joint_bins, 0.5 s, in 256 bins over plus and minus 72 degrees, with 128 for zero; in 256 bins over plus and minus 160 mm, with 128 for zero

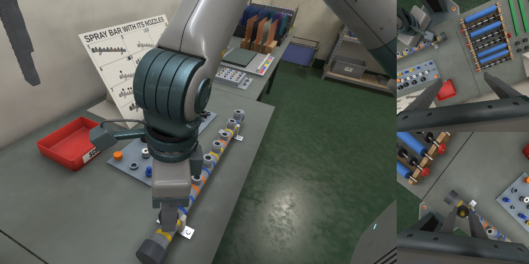R joints 123 0 -116 119 -68 54 59, 403 73 93, 0 0 -100, 71 -70 0, 33. L joints 125 37 -103 92 -62 98 -126, 594 222 319, 0 0 -100, 0 100 0, 128. Torso joints 563. Base. Camera 243 244 470, 45 -65 -61, -77 -63 10

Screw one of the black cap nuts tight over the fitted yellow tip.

144 118 113 128 147 108 218 46 128 128 128 128 128 128 128 255 128 128 128 128
